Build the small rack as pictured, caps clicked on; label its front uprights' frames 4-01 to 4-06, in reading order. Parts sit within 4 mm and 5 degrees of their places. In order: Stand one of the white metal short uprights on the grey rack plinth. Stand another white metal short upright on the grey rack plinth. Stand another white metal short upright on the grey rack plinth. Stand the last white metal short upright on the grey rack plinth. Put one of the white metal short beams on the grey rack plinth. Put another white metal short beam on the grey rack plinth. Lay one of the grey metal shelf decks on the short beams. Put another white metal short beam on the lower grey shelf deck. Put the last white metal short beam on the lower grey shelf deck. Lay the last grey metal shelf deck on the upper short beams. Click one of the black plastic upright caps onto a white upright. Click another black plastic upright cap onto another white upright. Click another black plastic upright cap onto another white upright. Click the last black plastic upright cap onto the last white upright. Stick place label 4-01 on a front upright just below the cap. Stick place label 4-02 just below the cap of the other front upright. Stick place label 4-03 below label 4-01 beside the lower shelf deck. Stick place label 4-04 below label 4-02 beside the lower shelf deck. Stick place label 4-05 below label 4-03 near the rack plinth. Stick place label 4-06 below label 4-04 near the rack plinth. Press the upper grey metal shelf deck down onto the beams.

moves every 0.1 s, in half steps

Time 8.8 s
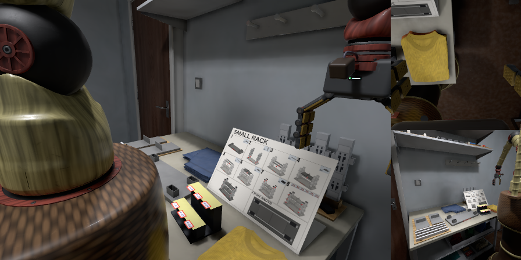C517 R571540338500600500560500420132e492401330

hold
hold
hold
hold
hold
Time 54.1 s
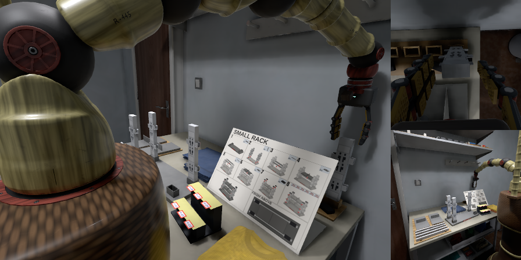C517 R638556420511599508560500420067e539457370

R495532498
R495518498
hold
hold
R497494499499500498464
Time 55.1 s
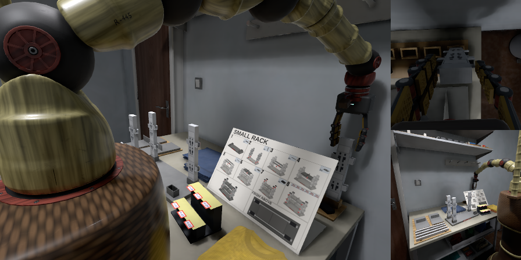C517 R638561420511599508560500420056e539459370

hold
hold
hold
hold
R496492500
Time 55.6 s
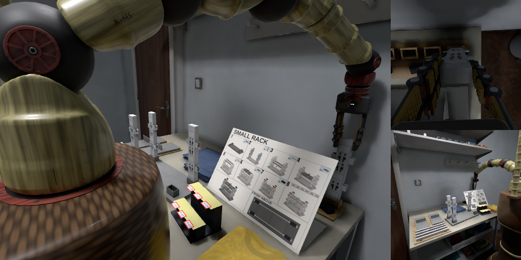C517 R638561420512599508560500420041e539459370

R497466499
R497436497500498500500
R497414491
R492412479
R489418453
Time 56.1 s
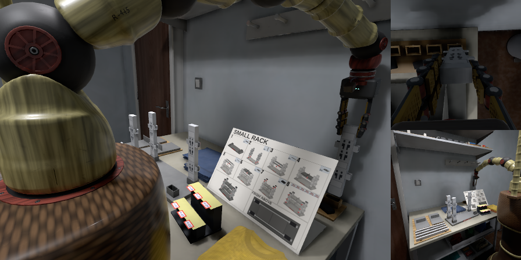C517 R638546418511599508560500420041e537451368

R487430426
R484448406501498502500
R482460400
R474468401
R463470405
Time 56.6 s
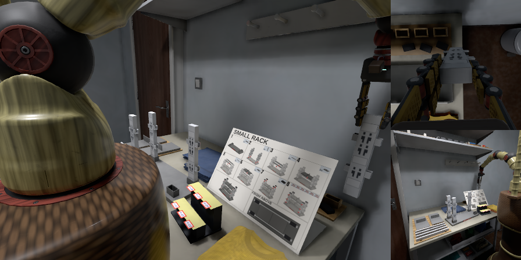C517 R634533395511599509561501421041e530433354

R450472410498498501500
R439474416
R430476421
R425478423
R420480429
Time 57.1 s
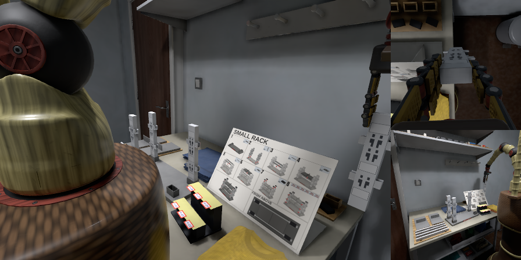C517 R618528372512599509562500422041e516416342

R415482438499498503500
R408484449
R401486462
R398492489498498501500
R397498517
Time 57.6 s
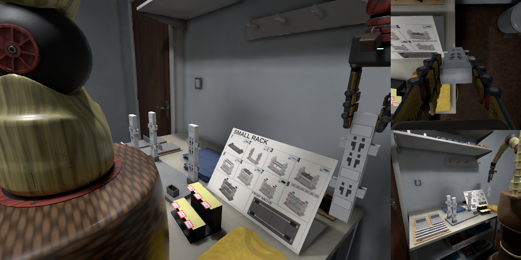C517 R594525359512599509563500422041e497403335

R403502544499498503500
R411504554
R421500540501498502500
R429494516
R456490501
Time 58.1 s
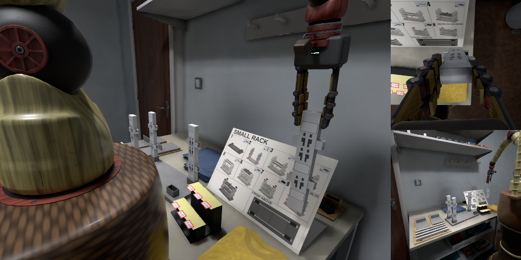C517 R571526369511599509564499423041e481397337

R483492495
hold
hold
hold
hold
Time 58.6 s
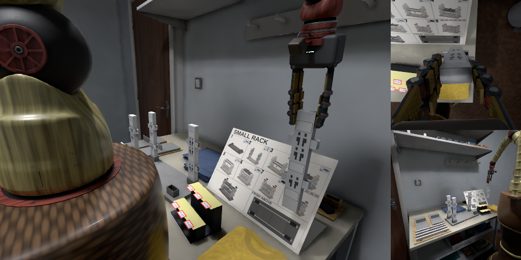C517 R569526369510599509564500423041e480397336

R493492498
R492490496
hold
hold
hold
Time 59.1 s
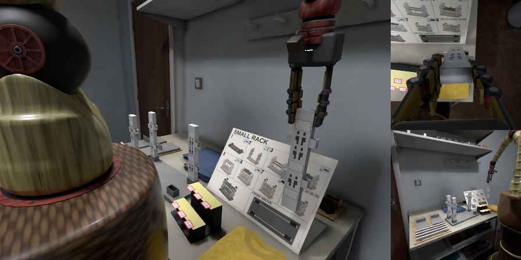C517 R569525368511599509564500423041e479396336

hold
B499504500
B498509500
B496515500
B494521500
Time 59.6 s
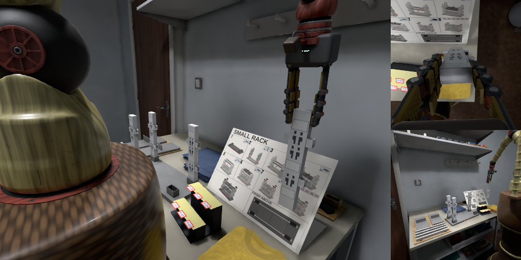C517 R566525370510599509564500423041e476396338

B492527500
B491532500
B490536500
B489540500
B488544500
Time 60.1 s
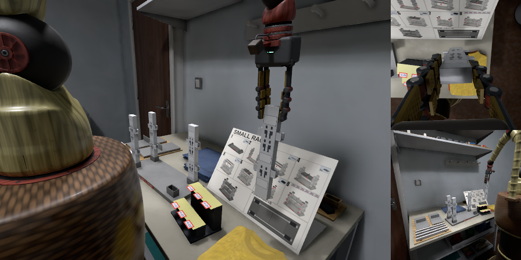C517 R551525382511599509564500423041e462396350

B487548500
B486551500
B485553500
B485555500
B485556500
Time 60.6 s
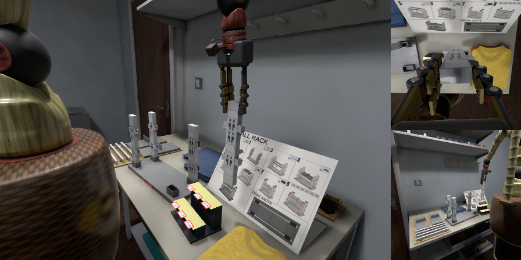C517 R529525400511599509564500423041e439396368

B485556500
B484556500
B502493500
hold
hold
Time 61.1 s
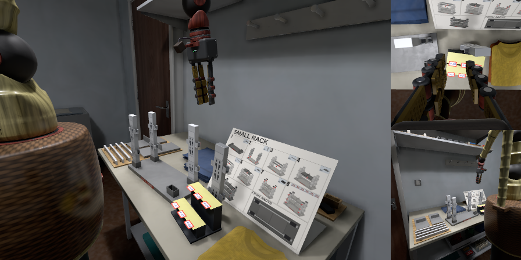C517 R513521417514599508566497425031e433396377

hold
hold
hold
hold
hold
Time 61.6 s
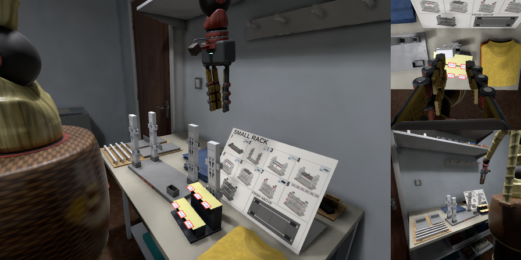C517 R518524404512599510564500423031e429395373

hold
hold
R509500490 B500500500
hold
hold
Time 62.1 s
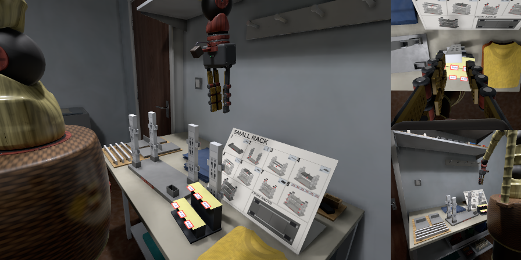C517 R521526407510599509564500423030e430396374

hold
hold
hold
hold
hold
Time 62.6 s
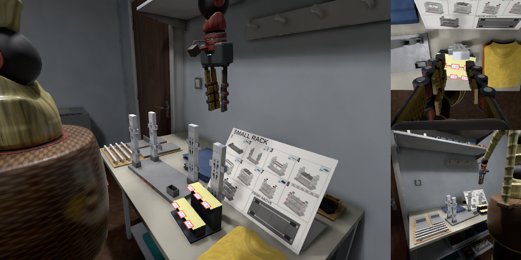C517 R520525407511599509564500423030e431396374

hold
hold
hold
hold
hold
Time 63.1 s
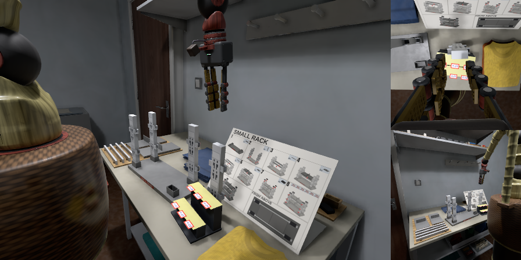C517 R519525407511599509564500423030e430396374

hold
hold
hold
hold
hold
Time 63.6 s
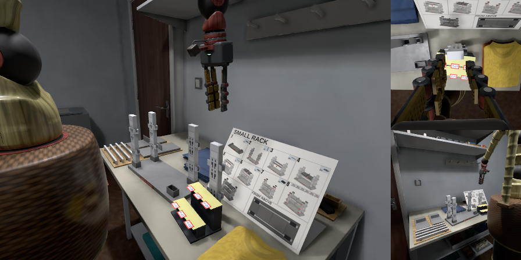C517 R519525407511599509564500423030e430396374

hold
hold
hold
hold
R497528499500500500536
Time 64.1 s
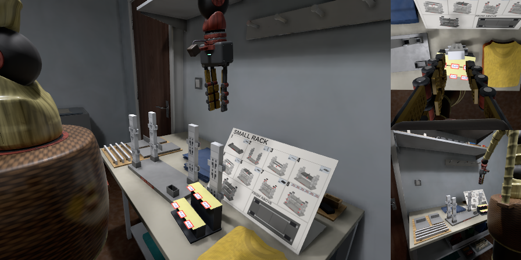C517 R519525407511599509564500423030e430396374

R498558501
R498578501
R499576503
R496572501
R496560500499500498500
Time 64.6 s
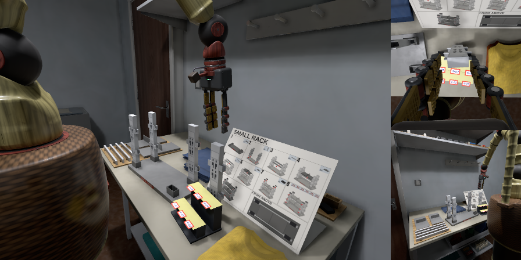C517 R520544408510599509564500423048e441403378

R495534498
R497508499
hold
hold
hold
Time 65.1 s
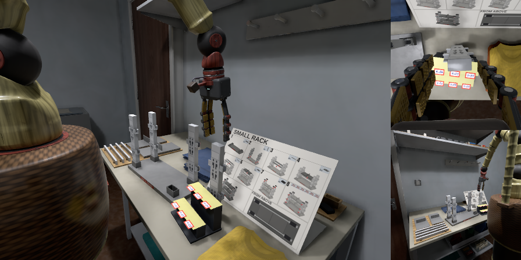C517 R519549407511599508564499423067e443405379

hold
hold
R499498498
R499498498
hold
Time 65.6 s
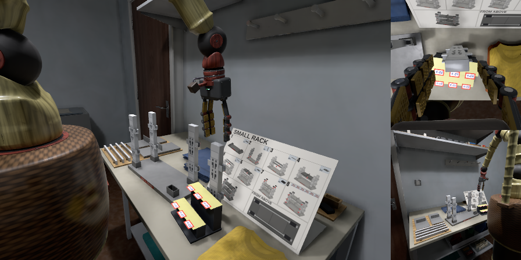C517 R520549407511599508564499423066e443405379

hold
hold
hold
hold
hold
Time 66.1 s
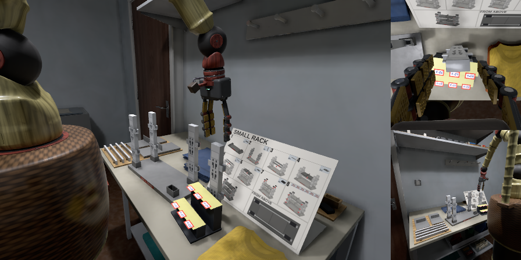C517 R520549407511599508564499423066e443405379

hold
hold
hold
hold
hold
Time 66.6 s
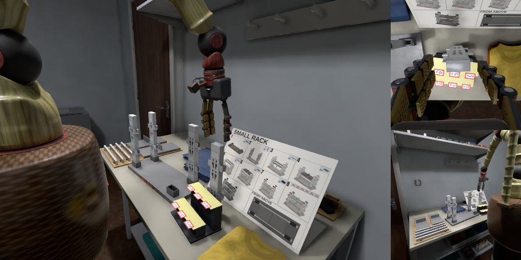C517 R520549407511599508564499423066e443405379

hold
hold
hold
R499516496
R500536496
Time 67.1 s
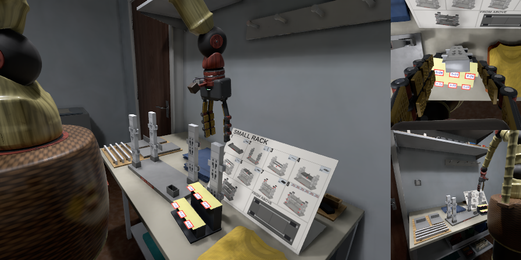C517 R520550407511599508564499423066e444405379

R500544496
R501538497
R499536498
R497532497
R495520498
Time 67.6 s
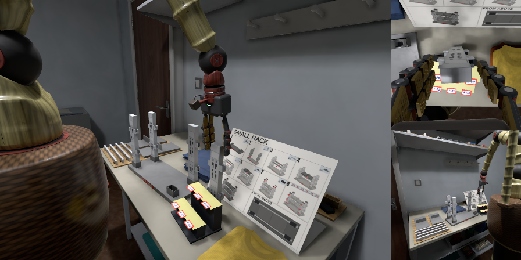C517 R520562407511599508564500423067e451411381

hold
hold
R497494499500500500464
R500496500
hold
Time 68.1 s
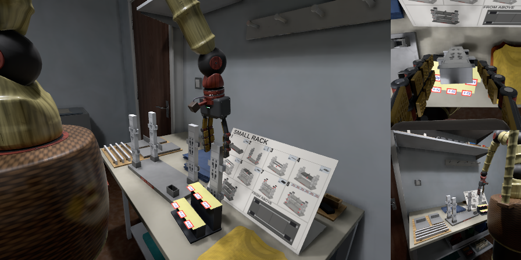C517 R520563407511599508564500423066e452411381

hold
hold
hold
hold
hold
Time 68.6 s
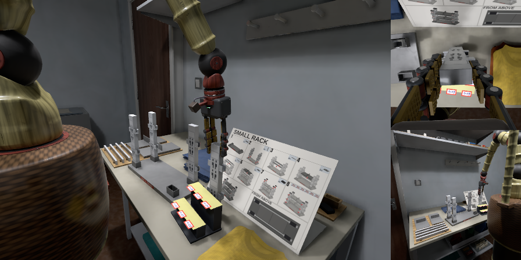C517 R520563407511599508564500423042e452412381

hold
hold
R497492499
R497468499
R500438500
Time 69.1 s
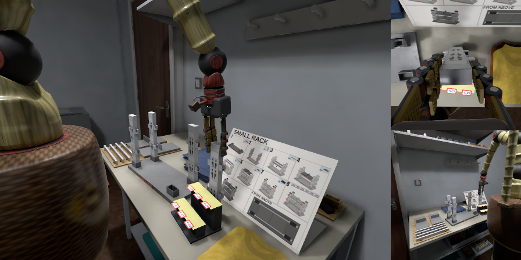C517 R520561407510599508564500423041e450410381

R499418503
R497412510
R500408530
R504408550500498500500
R504414563
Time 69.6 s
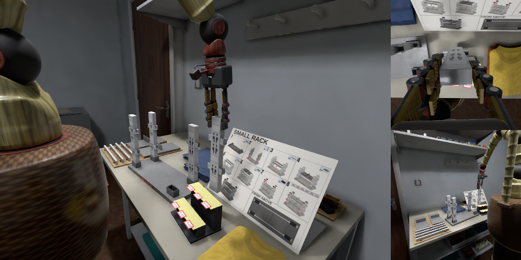C517 R521538413510599508564499423041e439401379

R497416567
R474418557502498499500
R448422538502496499500
R422440518
R404464501502498499500
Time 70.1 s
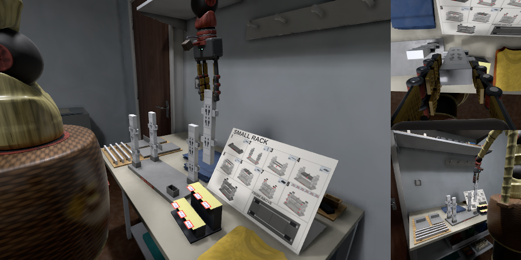C517 R511519426511599508566499425041e425394378

R401500498500496500500
R408532500
R420560502
R429570503501498504500
R434574501
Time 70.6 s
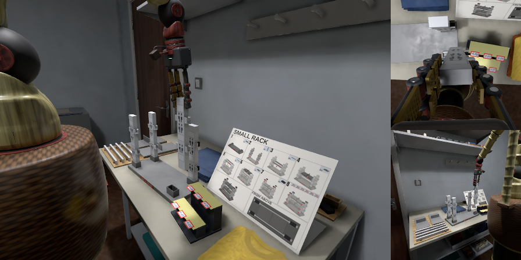C517 R488529427511599509568499426041e414393376

R444572499
R459566498
R475556496500498500500
R489532498
R497508497
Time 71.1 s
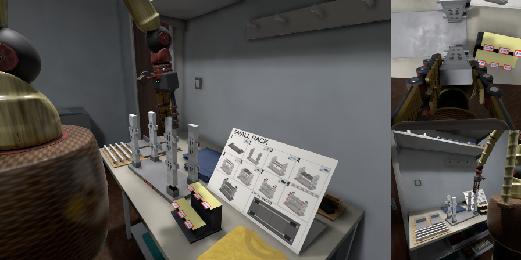C517 R478546427511599509568499427041e418397380

hold
hold
hold
hold
R500496496
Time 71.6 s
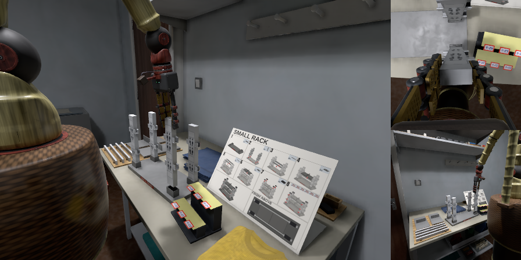C517 R478546427511599509568499427041e418397380

hold
hold
hold
R499506498
R500516500
R502518499
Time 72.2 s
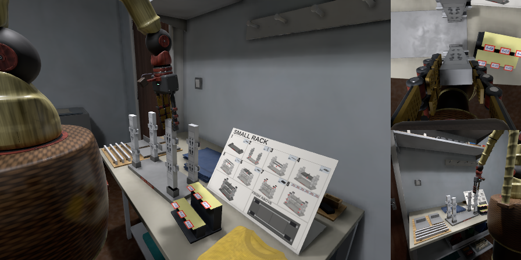C517 R478548427511599509568499427041e420398381

R502514499
R499516498
R496522495
R498528494
R500528496
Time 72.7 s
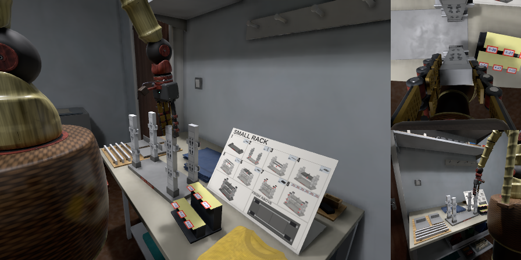C517 R478555427511599509568499427041e424400385

R501518497
hold
hold
hold
R499498496500500500525
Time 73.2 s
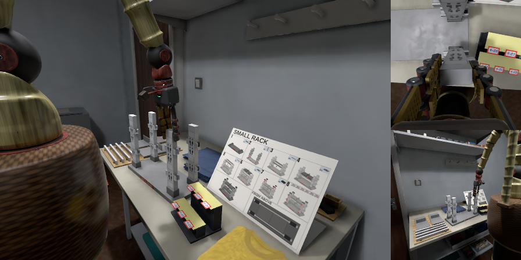C517 R479558427511599509568499427041e426402386

hold
hold
hold
hold
hold
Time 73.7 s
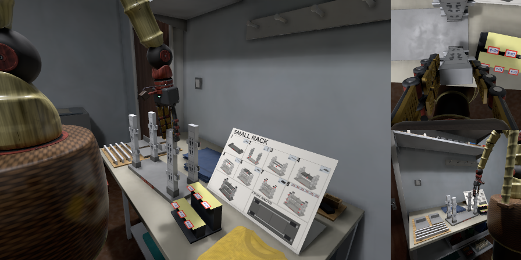C517 R479558427510599509568499427052e426402386

hold
hold
R499492498
R499470498
R497444497500500500460
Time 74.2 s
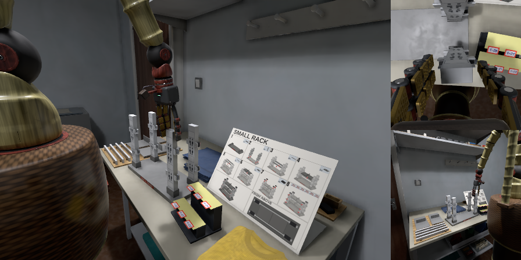C517 R479555427510599509568499427067e424401385

R481432501500494500460
R460436506499486503460
R433460516499478503500
R417484524499470503500
R412510528497466503464
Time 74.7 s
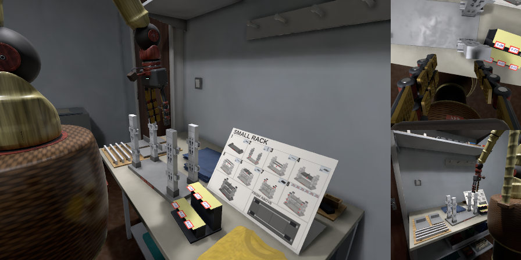C517 R466543431509599509579499438052e411395378

R418526532497464503500
R428544535497464503500
R436560534498466505500
R438570529500466504500
R441576524499466503500
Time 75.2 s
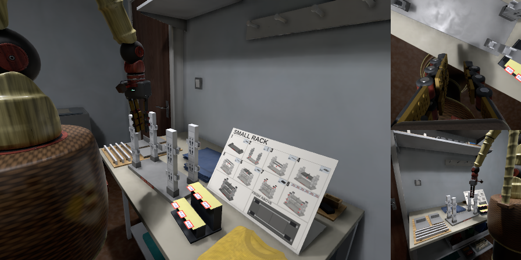C517 R447556440504600508594499467024e413399388

R440578518499466503500
R441578513499468503500
R445566512501476502500
R449548512501486502500
R468526505
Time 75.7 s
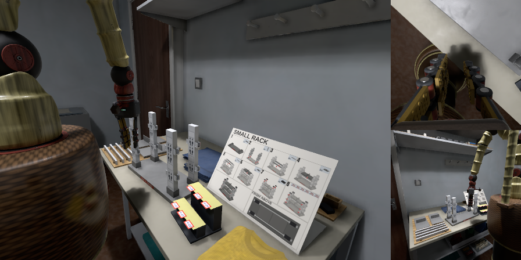C517 R432575445501600506599499490024e415409405

R487508500503498501500
hold
hold
R501498497500500500500
B499504500
